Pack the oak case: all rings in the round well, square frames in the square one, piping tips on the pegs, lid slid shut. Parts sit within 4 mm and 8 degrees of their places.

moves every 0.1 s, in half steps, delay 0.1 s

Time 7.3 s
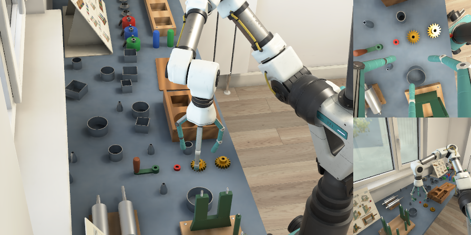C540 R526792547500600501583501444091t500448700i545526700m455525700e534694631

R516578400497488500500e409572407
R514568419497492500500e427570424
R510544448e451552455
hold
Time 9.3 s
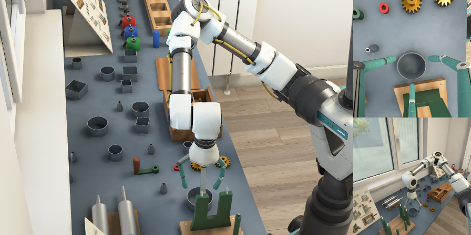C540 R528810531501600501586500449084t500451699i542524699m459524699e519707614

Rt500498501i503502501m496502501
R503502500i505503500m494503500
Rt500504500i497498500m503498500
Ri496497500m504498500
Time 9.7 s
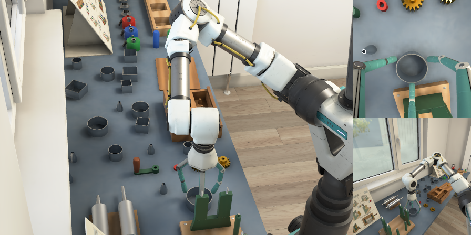C540 R528812531501600501586500449085t500451700i542524700m457524700e519707614

Rt500505500i496498500m504498500
Rt500503500i497498500m503498500
Rt500508499i490495499m510494499
Rt500513498i484490497m516491497
R503494500t500514497i482489496m518490496
R502472501
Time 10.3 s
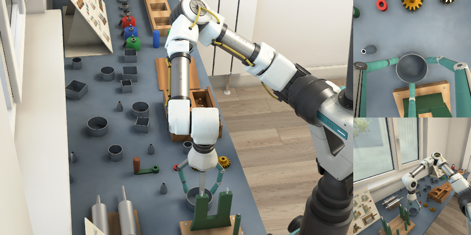C540 R528812531501600501586500449072t500457699i537521699m463522699e519707614

R500444510t500512498i484490497m515490497e509494531
R499420536497504500500i485491497e519494569
R495414571497508500500m514491497e527502606
R493428604496514502500e533520635
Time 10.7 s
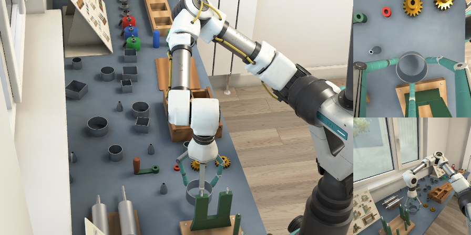C540 R527802536500600499585499448072t500457699i537521699m463522699e521706622

R493448626496518502500
R490470636499522502500
R489482641499524502500i484490497m515490497
R489488641497524500500e547608653
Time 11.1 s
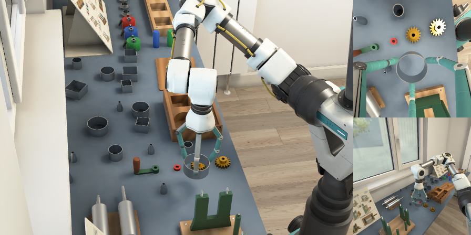C540 R525795557499600497579499439072t500457699i536521699m463522699e528713647

R491492642496524502500e551638648
R491492642497524500500e550666635
R489492641499524502500
R489492641499524502500
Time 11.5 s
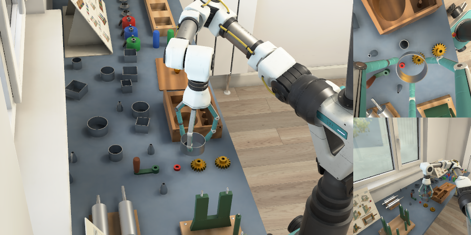C540 R523794580498600494570497429072t500457699i536521699m463521699e536738671

R488492635499524502500
R493496611499518502500e545660537
R496498584500514500500e546596531
R497498562501510498500e546540529
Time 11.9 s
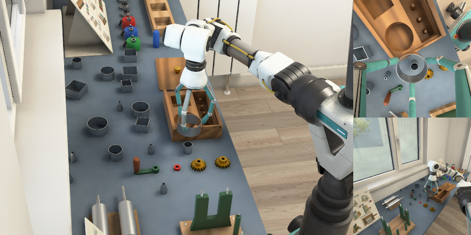C540 R520794599497600491562495422072t500457699i536521699m463521699e544765679

R497494555503508500500i485489497e550514534
R497494552502508501500e551506532
R497498555502506501500e555508533
R497504562502506501500e562512533
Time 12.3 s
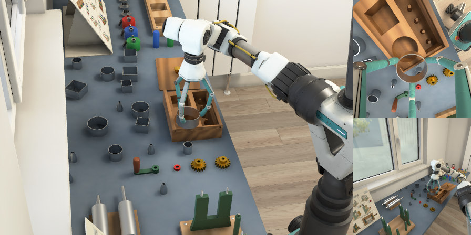C540 R519794608497600492558495419072t500457699i537521699m463521699e551766684

R497508562e562516530
R498506543
R501502523
hold
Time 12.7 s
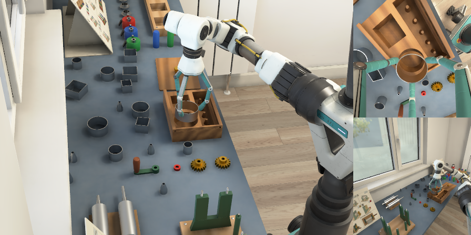C540 R519795616497600492557496418072t500457699i537521699m463521699e559768688

hold
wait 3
R502496497
R504496495
hold
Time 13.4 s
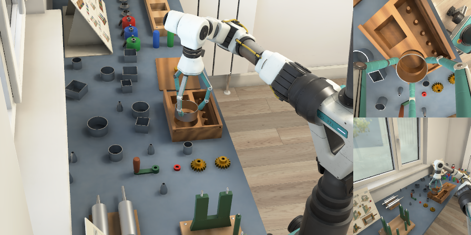C540 R519795616496600493557496418072t500457699i537521699m463521699e559768688

hold
hold
R502506497497500500500
R502514497
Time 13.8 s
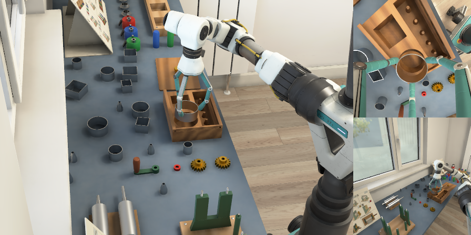C540 R519796615496600492557496418072t500457699i537521699m463521699e559768688

R504520498
R504516498
R506512499
R504510501
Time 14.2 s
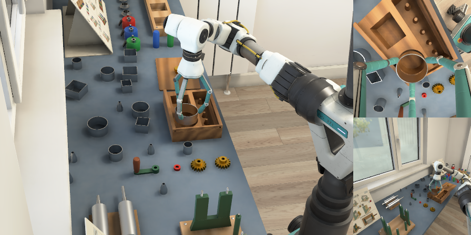C540 R519799615496600491557495418072t500457699i537521699m463521699e560770688

R506510502
R505510504
R503514500504500498500
R501518496509500494500
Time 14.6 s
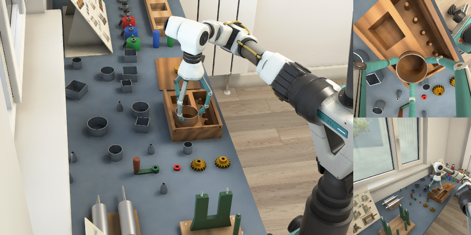C540 R519801616497600492557495418072t500457699i537521699m463521699e562771689

R499522492513500492500
R497522490513500492500
R499518492
R501510496t500509499i488492497m512493498
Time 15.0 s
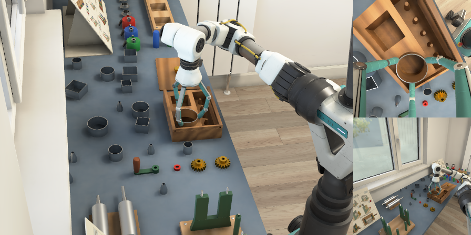C540 R519805615501600498557498418072t500457699i537521699m463521699e558768687

Rt500503500i496497500m504498500
Rt500499500i501500500m499500500
Rt500499500i501501500m499501500
R501500498t500498500i502501500m498501500
